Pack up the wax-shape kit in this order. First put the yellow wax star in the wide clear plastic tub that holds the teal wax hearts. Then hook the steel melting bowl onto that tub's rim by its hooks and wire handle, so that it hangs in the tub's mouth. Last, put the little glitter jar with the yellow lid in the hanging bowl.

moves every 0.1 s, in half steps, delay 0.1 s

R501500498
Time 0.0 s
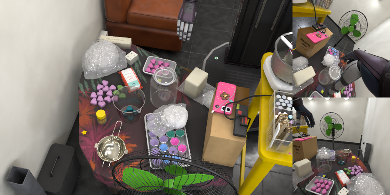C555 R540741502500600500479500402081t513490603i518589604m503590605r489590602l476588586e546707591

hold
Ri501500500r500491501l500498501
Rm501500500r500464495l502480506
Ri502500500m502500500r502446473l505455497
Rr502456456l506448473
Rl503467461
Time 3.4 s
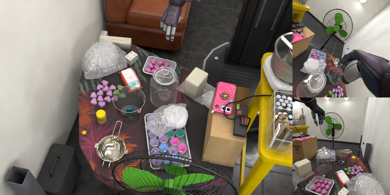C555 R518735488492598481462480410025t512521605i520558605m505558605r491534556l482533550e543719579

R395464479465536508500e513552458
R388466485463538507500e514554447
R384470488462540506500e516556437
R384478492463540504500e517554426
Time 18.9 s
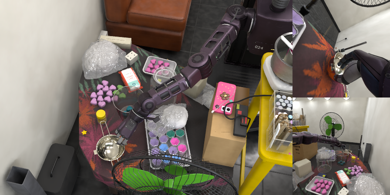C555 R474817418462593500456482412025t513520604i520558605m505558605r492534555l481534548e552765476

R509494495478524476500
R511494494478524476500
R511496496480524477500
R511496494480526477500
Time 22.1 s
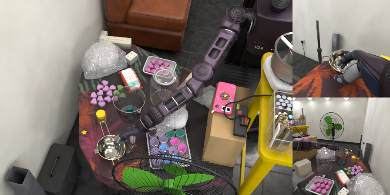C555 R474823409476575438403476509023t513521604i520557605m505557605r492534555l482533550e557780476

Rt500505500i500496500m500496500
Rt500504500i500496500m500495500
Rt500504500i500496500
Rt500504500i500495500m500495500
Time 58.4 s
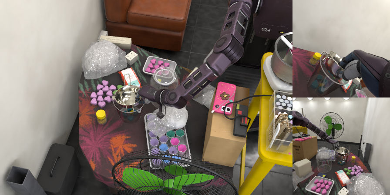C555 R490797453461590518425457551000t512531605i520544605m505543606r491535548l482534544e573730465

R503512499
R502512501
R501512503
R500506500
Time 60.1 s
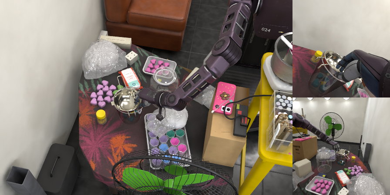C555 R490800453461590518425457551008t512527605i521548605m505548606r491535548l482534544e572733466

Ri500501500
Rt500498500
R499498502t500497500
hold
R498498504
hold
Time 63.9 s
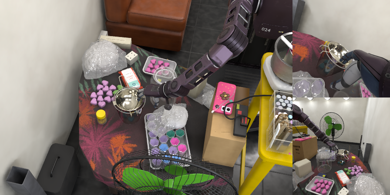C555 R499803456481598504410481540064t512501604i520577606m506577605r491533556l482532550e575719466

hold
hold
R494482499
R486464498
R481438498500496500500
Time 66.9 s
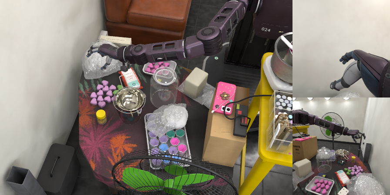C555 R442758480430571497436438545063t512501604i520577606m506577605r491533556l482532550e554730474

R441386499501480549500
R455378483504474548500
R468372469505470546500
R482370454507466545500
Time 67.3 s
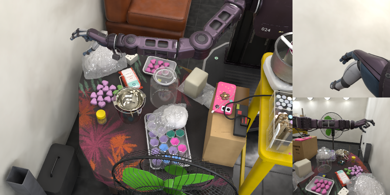C555 R431734478412546486452419534063t512501604i520577606m506577605r491533556l482532550e547740480

R498380439510462540500
R512402422515458534500
R524428407520456527500
R531460395526452521500
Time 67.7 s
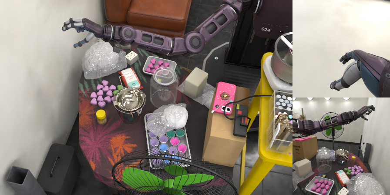C555 R432713462411528465465407514063t512501604i520577606m506577605r491533556l482532550e540745488

R538498392530452512500
R541536393536454504500
R543564399539456496500e469516547
R543576412538460489500e469508547
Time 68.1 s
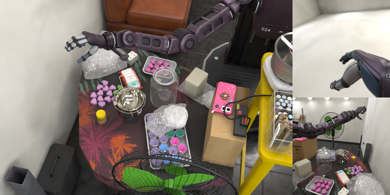C555 R439719440424537447469407481063t512501604i520577606m506577605r491533556l482532550e534749496

R543570427530464483500e472496540
R547546438520466481500e477482531
R551516444510470478500e479470521
R553488452503472475500e484462515
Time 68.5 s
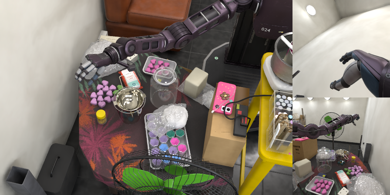C555 R448730425442554439464416459063t512501604i520577606m506577605r491533556l482532550e530746502

R553472458498476472500e487456514
R549464466494478471500e486450511
R541468478494482471500e487454509
R532478488497486470500e490458513
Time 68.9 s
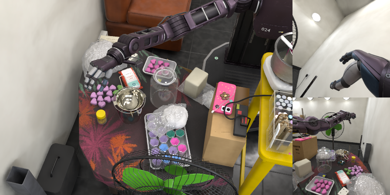C555 R457726418463562431455423455063t512501604i520577606m506577605r491533556l482532550e527738504

R525488498497490468500e489464515
R514502507501494465500e489466519
R506514516504498464500
R497528525505502465500
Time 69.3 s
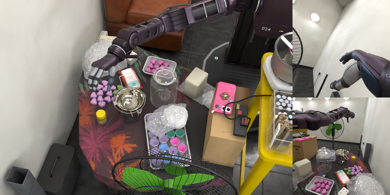C555 R461726419481569430440435453063t512501604i520577606m506577605r491533556l482532550e526731507

R493536530507504466500
R487546538509508467500
R481552544510512465500
R477554549511514468500
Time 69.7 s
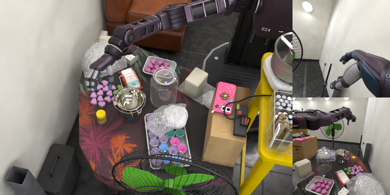C555 R459734424494574433426452453063t512501604i520577606m506577605r491533556l482532550e525731509

R479552550510514469500
R477552553509516471500
R480548552508516473500
R481544551507516475500
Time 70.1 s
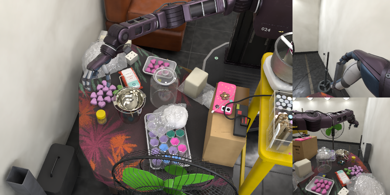C555 R454747436505579438412474460063t512501604i520577606m506577605r491533556l482532550e523733514

R482538549507516477500e493492525
R483536545506516478500
R485530546504514482500
R489526537502512486500
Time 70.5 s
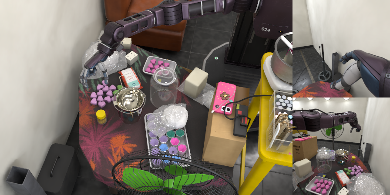C555 R450754445510579440405489469063t512501604i520577606m506577605r491533556l482532550e522732518

R492520532503510488500
R494514526502508490500
R497510521502506492500
R498506514
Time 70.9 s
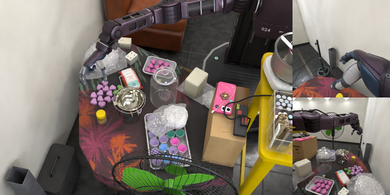C555 R448758451513579440403497475063t512501604i520577606m506577605r491533556l482532550e521733520

R499502506501502498500
Re501486503
Re497472507
R504498502
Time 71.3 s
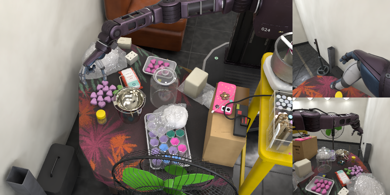C555 R448758451513579441403498476063t512501604i520577606m506577605r491533556l482532550e521731521

hold
hold
R502504501
R502512501e501514498
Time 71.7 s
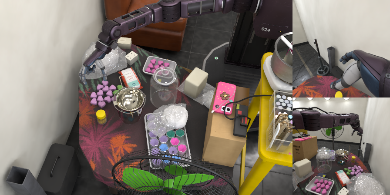C555 R448759451513579441403498476063t512501604i520577606m506577605r491533556l482532550e521732521

R504524502e500528500
R504536502e500540500
R502544501e500546500
R502552501e501550498
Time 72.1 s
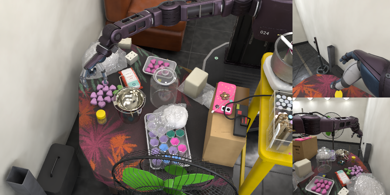C555 R448766451513579441403498476063t512501604i520577606m506577605r491533556l482532550e521738521

R502556501e500554500
R502554501e500552500
R504548502e500550500
R504544502e500548500
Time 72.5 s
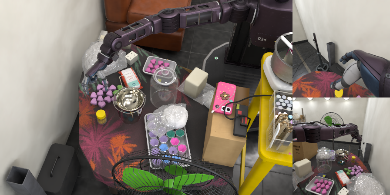C555 R448777451513579441403498476063t512501604i520577606m506577605r491533556l482532550e521749521

R502540501e501544498
R502542501e501544498
R503544499e501548498
R503546499e501550498
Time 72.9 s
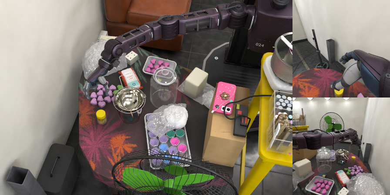C555 R448786451513579441403498476063t512501604i520577606m506577605r491533556l482532550e521758521

R503548499e501552498
R502546501e500550500
R504546502e500550500
R502544501e500548500
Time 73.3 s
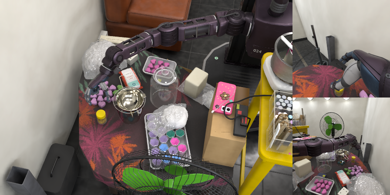C555 R448796451513579440403498476063t512501604i520577606m506577605r491533556l482532550e521768521

R502546501e500550500
R502548501e501550498
R502548501e500550500
R502542501e501546498
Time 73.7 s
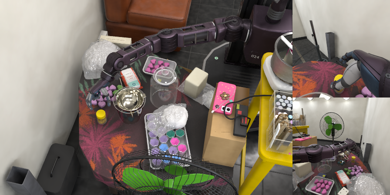C555 R448806451513579441403498476063t512501604i520577606m506577605r491533556l482532550e521778521

R502530501e501540498
R502518501e501528498
hold
hold
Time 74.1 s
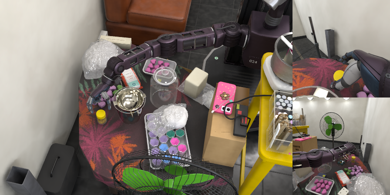C555 R448810451513579441403498476063t512501604i520577606m506577605r491533556l482532550e521783521

hold
hold
hold
R502514501500502500500
R502528501
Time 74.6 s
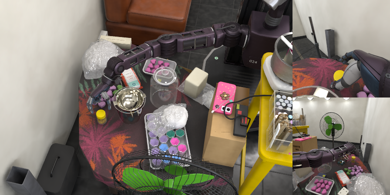C555 R448810451513579440403498476063t512501604i520577606m506577605r491533556l482532550e521784521

R500534500
R500532500500502500500
R500534500
R500532500
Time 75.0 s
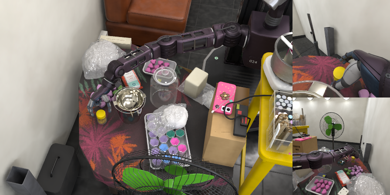C555 R448817451512579440403498477063t512501604i520577606m506577605r491533556l482532550e521787521

R502520501
hold
hold
Rt500505500i500496500m500495500
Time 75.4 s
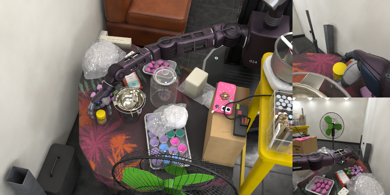C555 R448821451512579440403498478063t512501604i520577606m506577605r491533556l482532550e521788521

hold
Rt500505500i500496500m500495500
Rt500505500i500496500m500495500
Rt500505500i500496500m500495500
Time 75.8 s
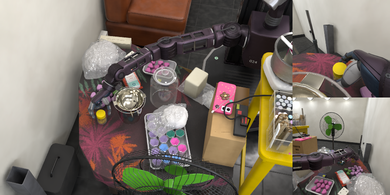C555 R448821451512579440403498478054t512506604i520573606m506572606r491533556l482532550e521788521

Rt500505500i500496500m500495500
Rt500504500i500495500m500495500
Rt500504500i500495500m500494500
Rt500504500i500495500m500494500
